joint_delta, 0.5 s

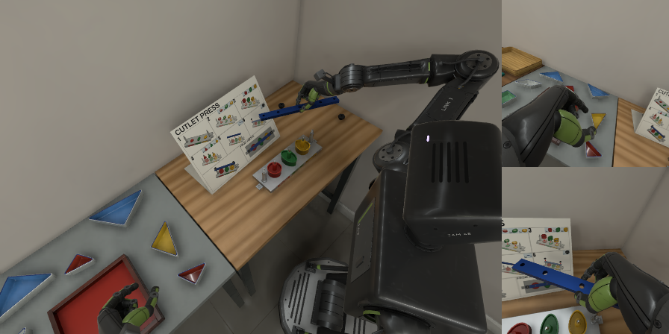R joints 52 126 -54 130 75 -43 92, 345 -486 235, 40 27 -88, 56 -83 0, 12, tips 17 28 124, 17 65 126, 6 45 63, -10 43 55, -22 42 51. L joints 74 71 -50 105 95 -56 59, 523 254 323, 14 -75 -64, -98 -18 -1, 18, tips 15 -24 124, 15 -70 126, 7 -44 74, -10 -40 66, -21 -39 59. Torso joints 454. Base. Camera 245 258 886, 24 -53 -81, -94 -32 -6

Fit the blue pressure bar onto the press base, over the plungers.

R495452431546488615370488t503522492i502477492m500500500r500500500l500500500 L500500500500500500500499t500499500i501500500m500500500r500500500l499500500 B500500500
